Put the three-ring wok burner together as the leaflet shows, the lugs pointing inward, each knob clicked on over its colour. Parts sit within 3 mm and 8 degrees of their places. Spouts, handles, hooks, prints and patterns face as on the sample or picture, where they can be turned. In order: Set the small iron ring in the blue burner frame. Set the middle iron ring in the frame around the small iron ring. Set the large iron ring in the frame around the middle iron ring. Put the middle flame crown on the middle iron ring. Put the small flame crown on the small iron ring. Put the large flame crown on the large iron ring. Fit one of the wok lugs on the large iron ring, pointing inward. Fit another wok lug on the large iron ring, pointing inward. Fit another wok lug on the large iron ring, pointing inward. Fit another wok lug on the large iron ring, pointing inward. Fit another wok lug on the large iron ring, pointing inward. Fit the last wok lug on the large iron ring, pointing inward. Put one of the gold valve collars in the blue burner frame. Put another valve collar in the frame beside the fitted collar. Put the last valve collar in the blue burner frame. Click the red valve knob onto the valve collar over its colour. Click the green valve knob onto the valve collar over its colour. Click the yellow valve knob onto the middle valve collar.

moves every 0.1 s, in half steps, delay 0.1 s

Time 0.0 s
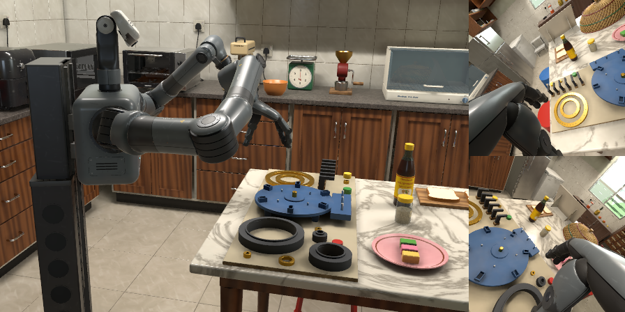C516 R526593603500600501599500513096t517487622i529606624m506607625r482607621e489566514 L508581710500600500401500487096t517513622i529394623m506393625r482393621e420592733

hold
L497500510500504500500
L492500523500512500500
L487504540500524500500
L483508556500532500500
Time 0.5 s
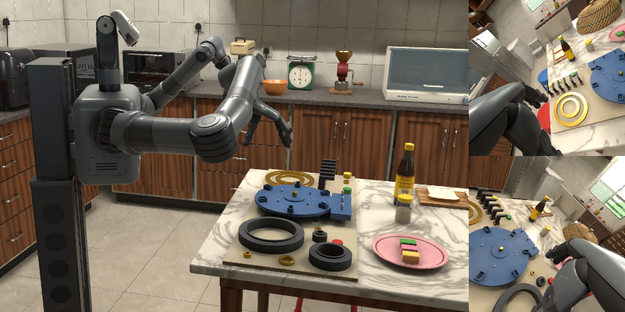C516 R526593603500600501599500513096t517487622i529606624m506607625r482607621e489566514 L507581713500600500400500494096t517513622i529394623m506393625r482393621e420594733

L484514554500530500500
L488520536500520500500
L493518517500510500500
hold
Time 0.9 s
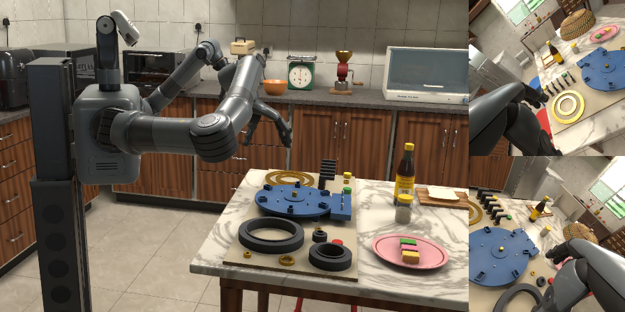C516 R526593604500600500599500513096t517487622i529606624m506607625r482607621e489567514 L504585722501600499401501512096t517513622i529394623m506393625r482393621e417599731

hold
hold
hold
B500500503
B500500510
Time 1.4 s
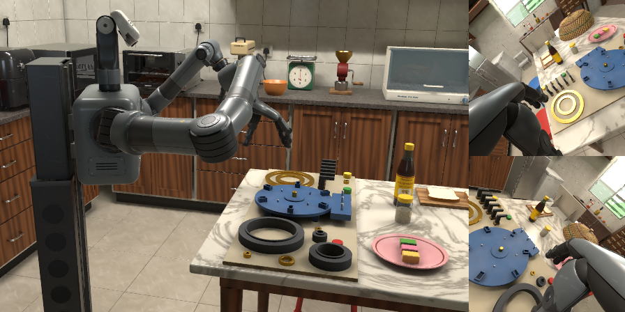C516 R526593604500600501599500513096t517487622i529606624m506607625r482607621e489567514 L504585723501600499401501513096t517513622i529394623m506393625r482393621e416600731

B500500520
B500500531
B500500541
R499500504 L497500503 B500500550
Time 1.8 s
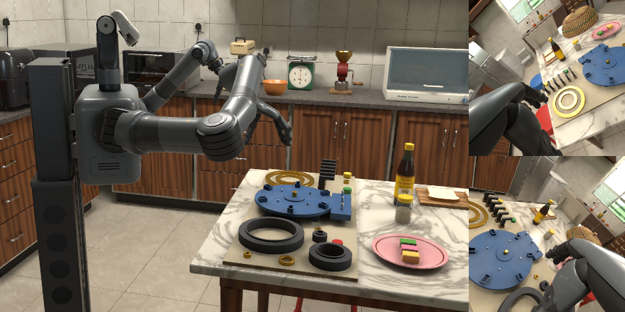C516 R526593610500600501598500518096t517487622i529606624m506607625r482607621e493567519 L498585727500600500400500508096t517513622i529394623m506393625r482393621e410600732

B500500557
B500500563
B500500568
B500500574
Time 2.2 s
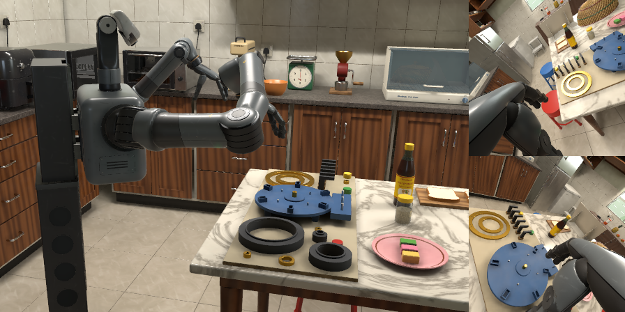C516 R523593631500600500594500534096t517487622i529606624m506607625r482607621e506567536 L476585743501600500400501491096t517513622i529394623m506393625r482393621e389600732

R498498501 L498500501 B500500578
B500500581
B500500582
B500500582
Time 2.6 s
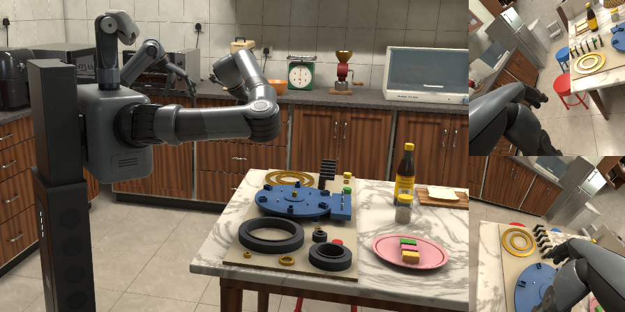C516 R514593659500600500584500554096t517487622i529606624m506607625r482607621e519566562 L443585757501600500405501469096t517513622i529394623m506393625r482393621e360600726

B500500580
B500500577
B500500574
B500500569
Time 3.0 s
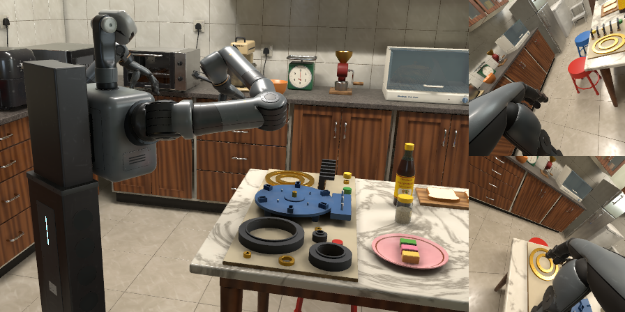C516 R497593685500600500568500573096t517487622i529606624m506607625r482607621e526566592 L405585763501600500415501447096t517513622i529394623m506393625r482393621e332600714

B500500563
B500500555
R502500499 L502498499 B500500548
B500500539
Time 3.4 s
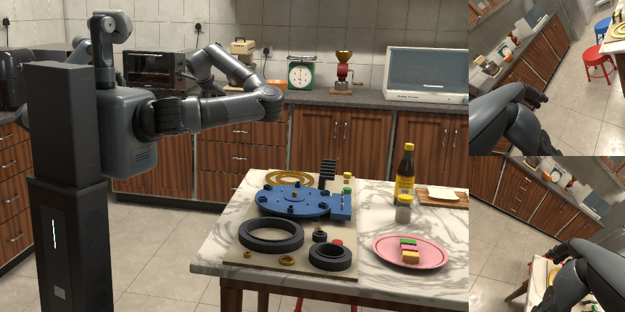C516 R480593702500600500553500585096t517487622i529606624m506607625r482607621e526566617 L375585761501600500427501432096t517513622i529394623m506393625r482393621e313600699

R502500499 B500500529
R502500499 L502500499 B500500519
L504500499 B500500510
R503500497 B504500503
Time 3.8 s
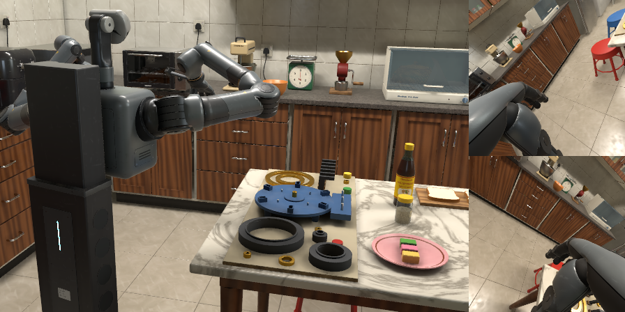C516 R471593709500600500545500589096t517487622i529606624m506607625r482607621e525566629 L360585758501600500434501425096t517513622i529394623m506393625r482393621e304600690

R502500499 B514500499
L503500503 B528500499
B540500499
B551500500
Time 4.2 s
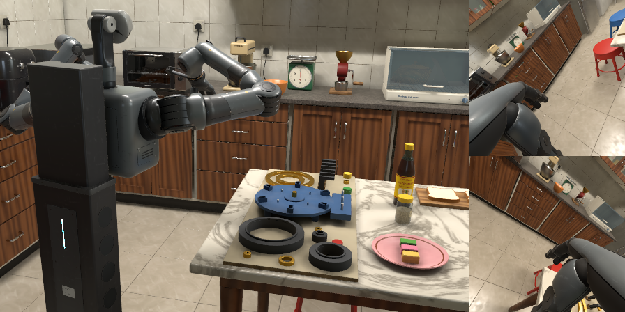C516 R473592714500600501544499590096t517487622i529606624m506607625r482607621e527566635 L362584762501600501434501425096t517513622i529394623m506393625r482393621e306600695

L502504507 B558500500
B561500500
B561500500
B559500500
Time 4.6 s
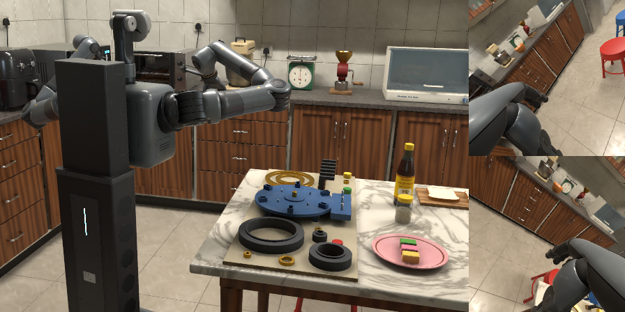C516 R484593736499600500544500590096t517487622i529606624m506607625r482607621e538566656 L373585785501600500434501425096t517513622i529394623m506393625r482393621e317600717

B552500500
B542500500
B531500500
B518500500
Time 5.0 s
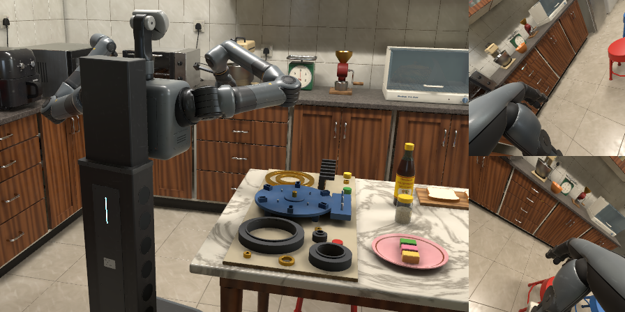C516 R494594758499600500544501590096t517487622i529606623m506607625r482607621e548566676 L384586806501600500434500425096t517513622i529394623m506393625r482393621e327600737

B506500499
B499500495
B498500489
B500500482
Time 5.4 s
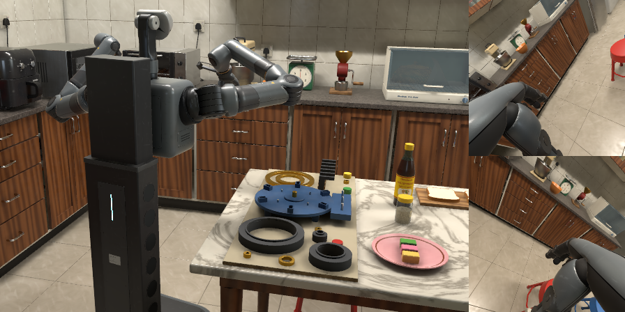C516 R496593761499600500545500589096t517487622i529606623m506607625r482607621e550566680 L386585810501600500434500425096t517513622i529394623m506393625r482393621e329600742

B501500476
R506502502 L505502503 B500500470
R502500499 B500500465
B500500459
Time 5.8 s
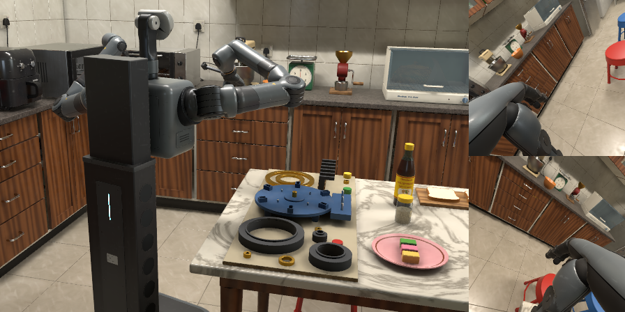C516 R503594756499600500551500586096t517487622i529606623m506607625r482607621e551566671 L396585812501600500429500430096t517513622i529394623m506393625r482393621e335600748

B500500455
L502500501 B500500450
B500500445
R501500498 B500500440
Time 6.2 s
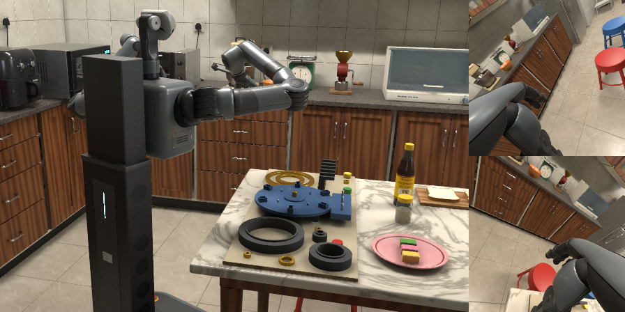C516 R516593744500600500562500579096t517487622i529606623m506607625r482607621e552566654 L417585814501600500420501440096t517513622i529394623m506393625r482393621e348600759

R501500496 L501498498 B500500436
B500500432
B500500428
L502500499 B500500425
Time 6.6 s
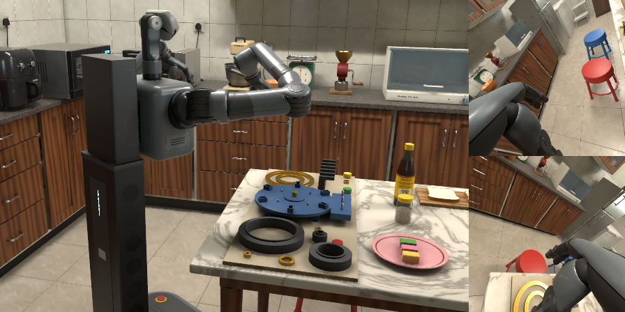C516 R531593725500600500575500566096t517487622i529606623m506607625r482607621e549566630 L447585812501600500410501456096t517513622i529394623m506393625r482393621e369600771

B500500422
B500500419
B500500417
B500500415
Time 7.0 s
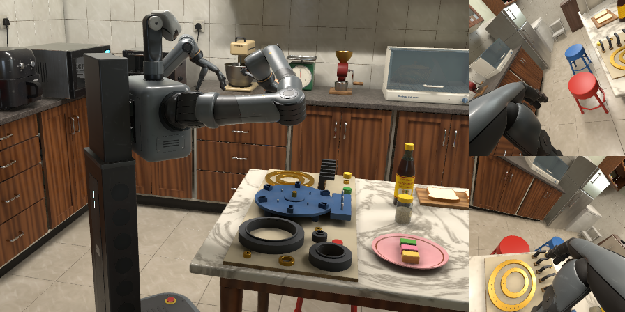C516 R544593698500600500589500547096t517487622i529606623m506607625r482607621e540566602 L483585803501600499402501478096t517513622i529394623m506393625r482393621e397600781

B500500414
B500500413
B500500413
B500500413
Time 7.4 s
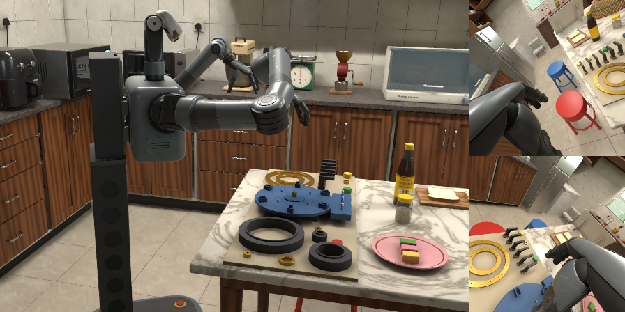C516 R550593667500600500597500523096t517487622i529606623m506607625r482607621e522566574 L518585783500600499400500503096t517513622i529394623m506393625r482393621e430600784

B500500414
B500500414
B500500416
B500500417
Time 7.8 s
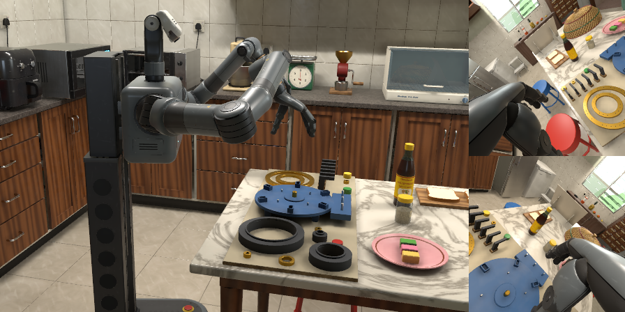C516 R549593634500600501600500497096t517487622i529606623m506607625r482607621e498566552 L547585755500600499404500529096t517513622i529394623m506393625r482393621e462600778

B500500420
B500500422
B500500426
B500500429
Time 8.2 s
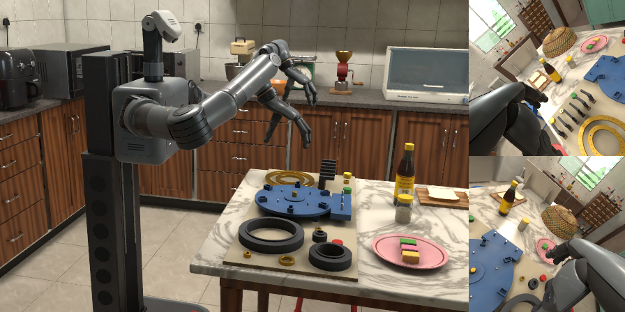C516 R540593604500600501596500473096t517487622i529606623m506607625r482607621e470566537 L567585722500600499414500551096t517513622i529394623m506393625r482393621e490600765

B500500433
L499500502 B500500437
B500500441
B500500446
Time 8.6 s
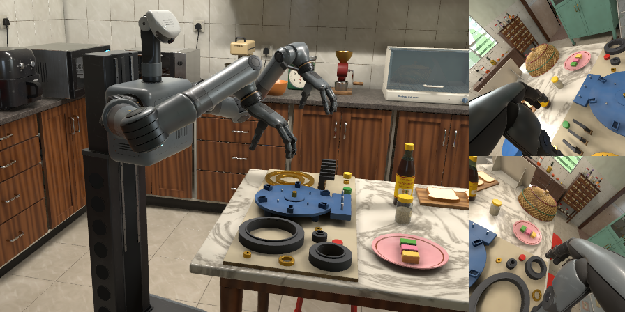C516 R527593582500600501589500454096t517487622i529606623m506607625r482607621e445566530 L578585691500600499426500568096t517513622i529394623m506393625r482393621e511600749

B500500451
B500500456
L499500502 B500500461
B500500467
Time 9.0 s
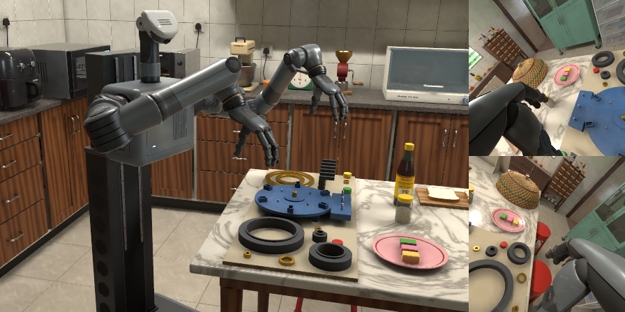C516 R514593567500600501581500441096t517487622i529606623m506607625r482607621e426566528 L581585668500600499437500578096t517513622i529394623m506393625r482393621e524600735

B500500473
R501500502 L499500502 B500500479
B500500484
L501500504 B500500490
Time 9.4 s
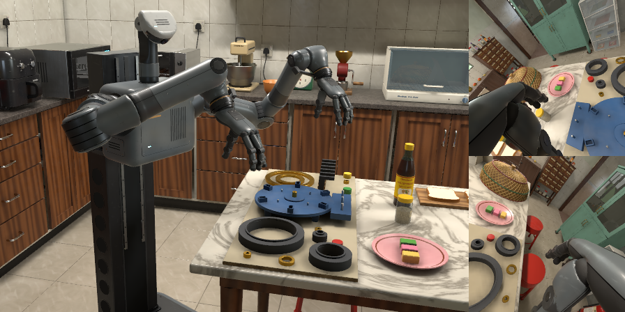C516 R506593560500600501575500434096t517487622i529606623m506607625r482607621e415566529 L582585654500600499444501583096t517513622i529394623m506393625r482393621e531600726

R502498501
hold
L500500500
hold
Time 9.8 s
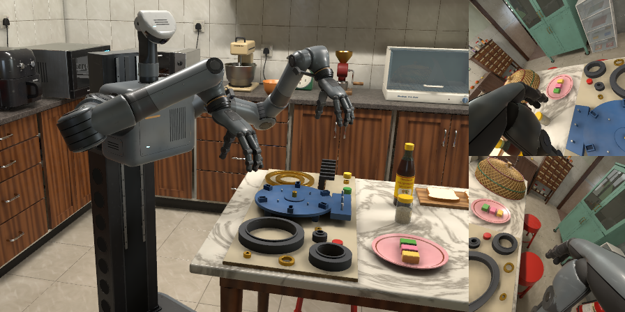C516 R505593558500600501574500433096t517487622i529606623m506607625r482607621e413566529 L582585652500600499446501584096t517513622i529394623m506393625r482393621e532600724

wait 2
Rr500499500
Rr502480501
Rr504448488
Rr505437458
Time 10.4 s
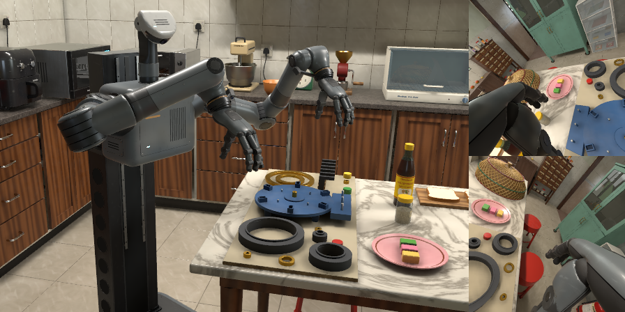C516 R505593559500600500574500433096t517487622i529606623m506607625r482602622e413566529 L582585652500600499446501584096t517513622i529394623m506393625r482393621e532600724

Rr503457448
Rr501484460
hold
Rr500500494
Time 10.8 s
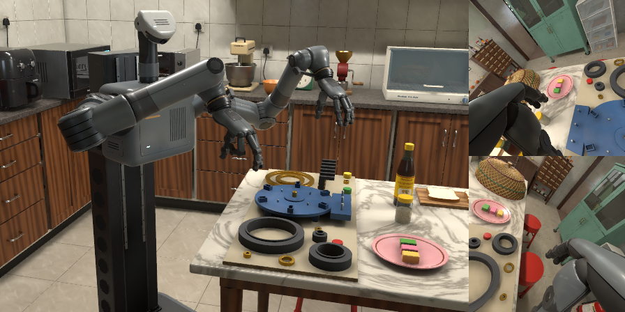C516 R505593559500600500574500433096t517487622i529606623m506607625r487540573e413566529 L582585652500600499446501584096t517513622i529394623m506393625r482393621e532600724

hold
R499502502502500501500
R498508508506500500500
R497518518515498500500
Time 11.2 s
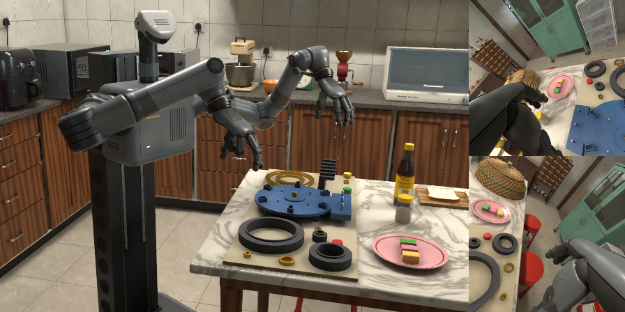C516 R505593559500600501574501433096t517487622i529606623m506607625r487540567e413567529 L582585652500600499446501584096t517513622i529394623m506393625r482393621e532600724

R497526528522496502500e490514497
R498532539529496501500e492518498
R495536548537498500500e490526497
R493538558548498500500e482534497
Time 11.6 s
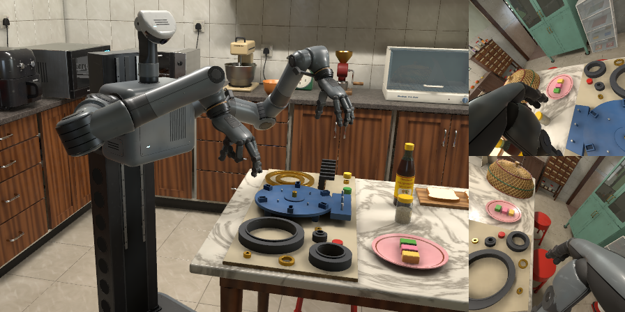C516 R504599565499599516575511435096t517487622i529606623m506607625r487540567e412570528 L582585652500600499446501584096t517513622i529394623m506393625r482393621e532600724

R490534568555500502500e484534500
R491528574564504502500e481540501
R490518576572510502500e473546501
R490508576579516504500e470548504
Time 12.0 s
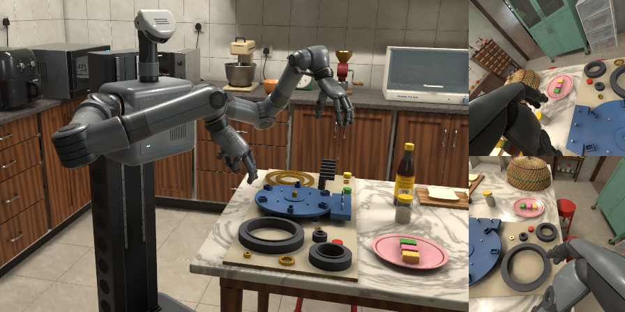C516 R503605581499585553575536444096t517487622i529606623m506607625r487540567e408577528 L582585652500600499446501584096t517513622i529394623m506393625r482393621e531600725

R494492569585522508500e465550505
R502478554593528510500e463550509
R512468534598536513500e458554512
R526450511601544518500e463552515
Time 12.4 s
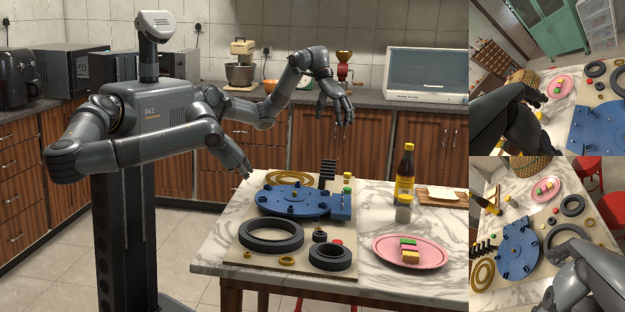C516 R502603597508537592565569467096t517487622i529606623m506607625r487540567e401588529 L582585652500600499446501584096t517513622i529394623m506393625r482393621e532600724

R548426490602544521500e484542512
R574400472604540523500e516534508
R590388456605536526500e540528506
R599392439606534530500e550524507
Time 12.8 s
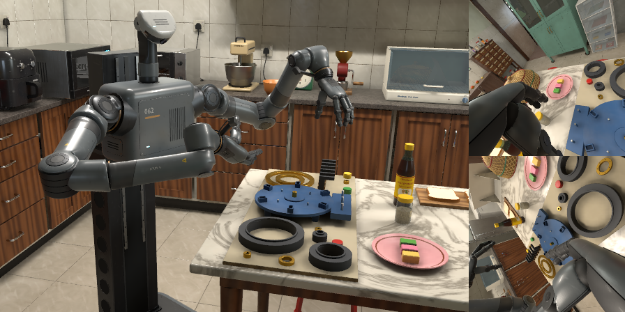C516 R513585595537470588548587510096t517487622i529606623m506607625r487540567e398597532 L582585652500600499446501584096t517513622i529394623m506393625r482393621e532600724

R600410425608530537500e554520508
R599434416611526544500e555518510
R600464413609520548500e557518513
R601494417610516552500e558516515
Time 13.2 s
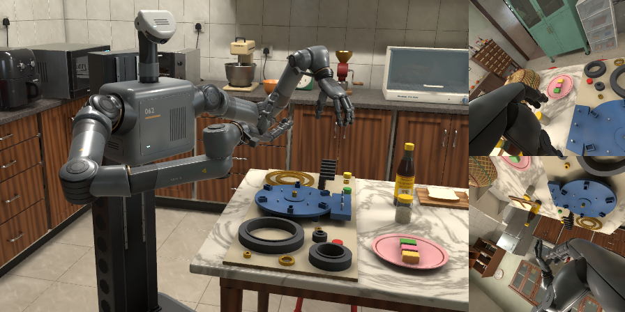C516 R535564578567433534534567565096t517487622i529606623m506607625r487540567e410600533 L582585652500600499446501584096t517513622i529394623m506393625r482393621e532600725

R599522429609514556500e557514517
R595548445606510559500e557512519
R590570466604506561500e558510522
R581586490602502562500
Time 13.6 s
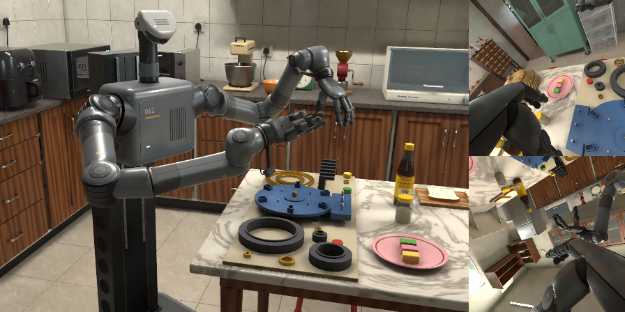C516 R557569560590462480526511596096t517487622i529606623m506607625r487540567e422603537 L582585652500600499446501584096t517513622i529394623m506393625r482393621e532600724

R569596514597500563500
R556602538592498566500e551504526
R545602557586496566500e551500526
R536600567573496569500e553492526
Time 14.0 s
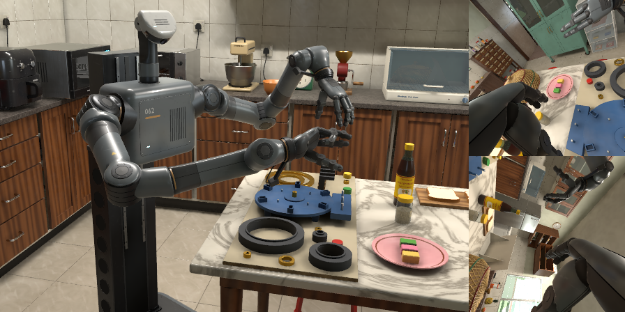C516 R573593561593526474535456583096t517487622i529606623m506607625r487540567e434604542 L582585652500600499446501584096t517513622i529394623m506393625r482393621e532600724

R529598562553498572500e557476526
R518588548531500572500
R506574533516502566500
R493558525507502560500
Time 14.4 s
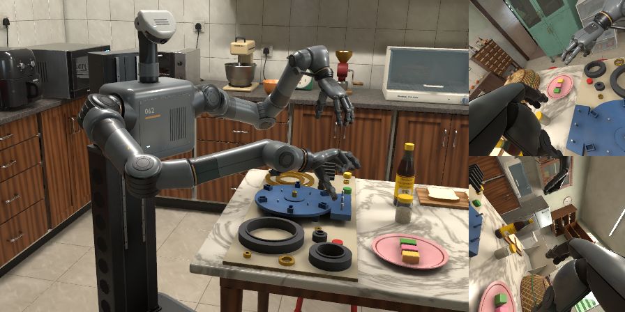C516 R578616575565575495561451562096t517487622i529606623m506607625r487540567e446600547 L582585652500600499446501584096t517513622i529394623m506393625r482393621e532600724

R484546523504500555500
R480534522502500548500e536460520
R478524519501500542500e531458516
R477516515502500538500
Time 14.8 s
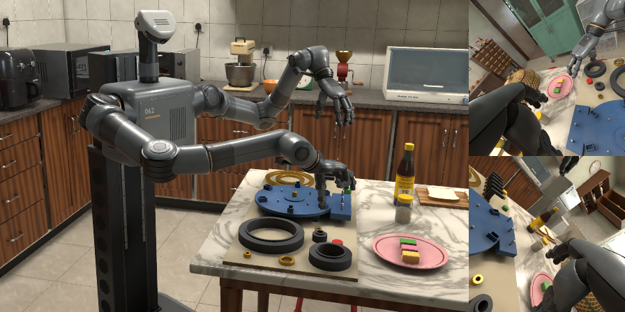C516 R574627580530595499577477560096t517487622i529606623m506607625r487540567e455591552 L582585652500600499446501584096t517513622i529394623m506393625r482393621e532600725

R478510513502500532500
R482506514500500525500
R485504510499500518500e511484511
R488502505501500513500e507486506
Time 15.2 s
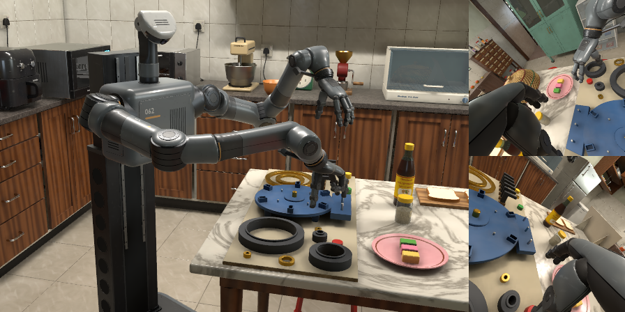C516 R568630584506600500580495560096t517487622i529606623m506607625r487540567e460586556 L582585652500600499446501584096t517513622i529394623m506393625r482393621e532600724

Re504488501
R498500501499500502500
hold
hold
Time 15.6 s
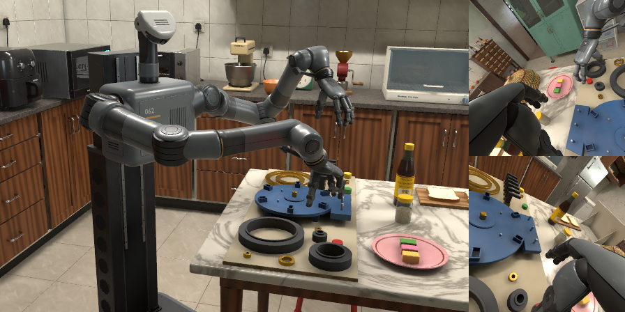C516 R567631584500600500580500560096t517487622i529606623m506607625r487540567e461583556 L582585652500600499446501584096t517513622i529394623m506393625r482393621e532600724

R500502500t500501500
R501512498t500506502i499494501m500494500
R499528498502502501500t500511502i499489501m500488500
R499550498t500514502i499489501m500488500
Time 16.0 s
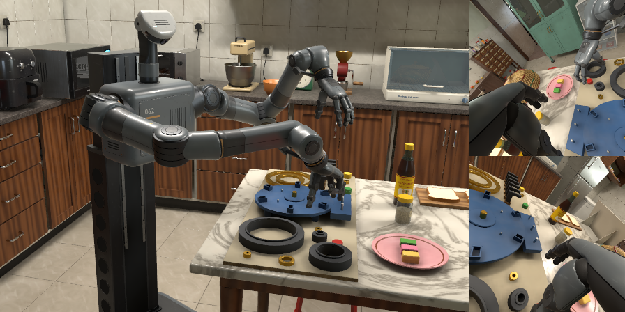C516 R567632584500600500580500560096t517490623i529602625m506604625r487540567e461584556 L582585652500600499446501584096t517513622i529394623m506393625r482393621e532600724

R499568498t500511500i499490500m500488500
R499576498t500502499i500495500m500495500
R500572500t500502499i500496500m500496500
R500554500t500502500m500498500
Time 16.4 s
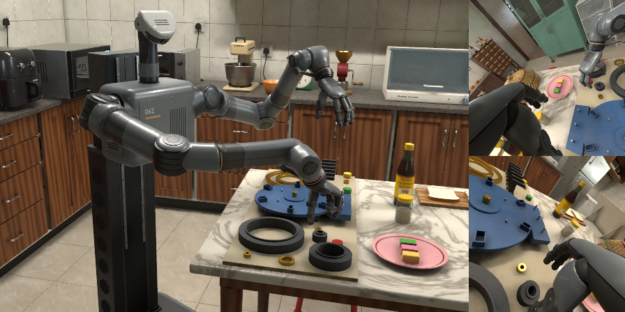C516 R566647584500600501581500559073t517502624i528591625m506591625r487540567e461590558 L582585652500600499446501584096t517513622i529394623m506393625r482393621e532600724

R500534500t500510501i500495501m500495500r500500498
R499516502t500501500i500499500m500499500r500501500
Rr500500501
Ri500502499r500500501
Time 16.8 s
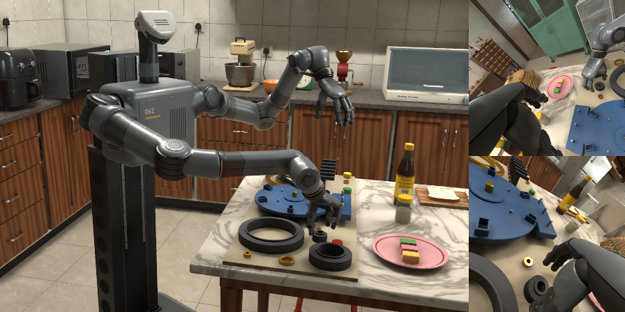C516 R566653584500600501581500559065t517507624i527588625m506588625r487540566e461594560 L582585652500600499446501584096t517513622i529394623m506393625r482393621e532600724

hold
Ri500501500
hold
R499498498
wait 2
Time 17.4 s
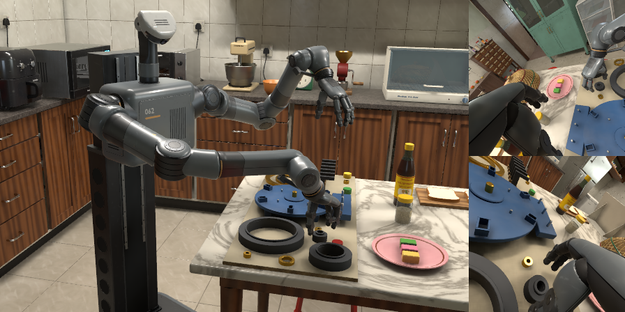C516 R566653584500600501581500559069t517504623i527590625m506589625r487540567e461594560 L582585652500600499446501584096t517513622i529394623m506393625r482393621e532600724

hold
R499514498499502502500t500506500i499495500m500494500
R497528495499502504500t500512500i499489500m500489500
R497532497t500513500i499488500m500488500
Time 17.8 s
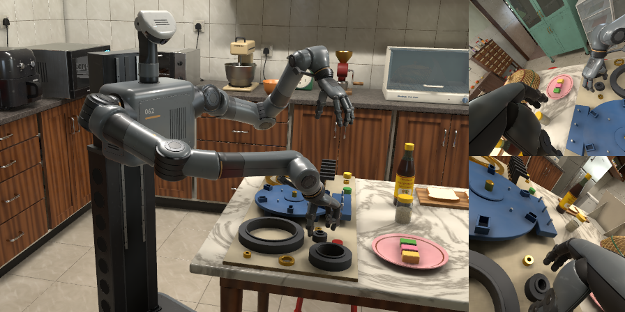C516 R566655583499600501581501558064t517506623i527587625m506586625r487540567e461594560 L582585652500600499446501584096t517513622i529394623m506393625r482393621e532600724

R498528499t500512500i499489500m500488500
R499516502t500510500i499488500m500488500
Rt500509500i499489500m500493500
R500500500t500498500i500499500m500499500
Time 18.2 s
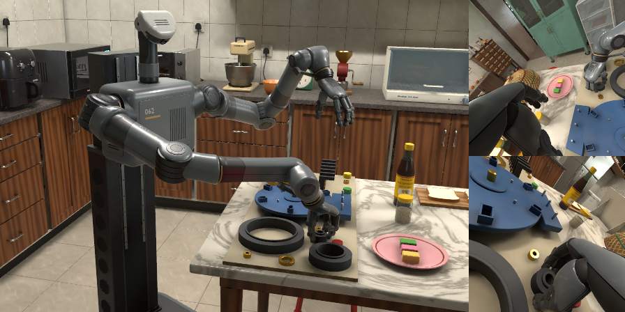C516 R566660583498600501581501559038t517518624i526573625m506572625r487540567e461597562 L582585652500600499446501584096t517513622i529394623m506393625r482393621e532600724

Rt501512497i500495498m500494497r500500499
Rt503527493i499488496m500488495r500500497
Rt504537488i499482495m500483493
Rr500500497
Rt504536488i498481495m500481494r500500497
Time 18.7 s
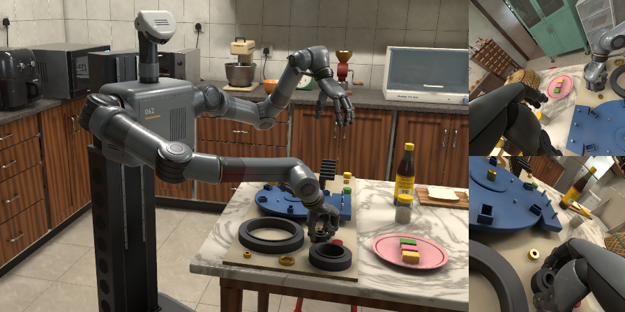C516 R566660583498600500581501558035t517520623i526572624m506571624r487540564e461597562 L582585652500600499446501584096t517513622i529394623m506393625r482393621e532600724

Rr500500497
Rr500500497
hold
Rt504537487m500482493r500501497
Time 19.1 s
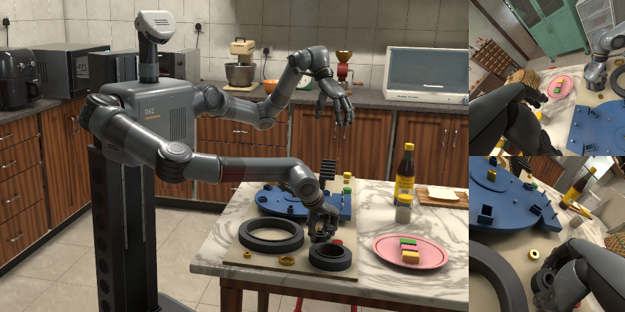C516 R566660583498600500581501558034t517520623i526571624m506571625r487540560e461597562 L582585652500600499446501584096t517513622i529394623m506393625r482393621e532600724

hold
hold
R500486500r500501498
R499468504
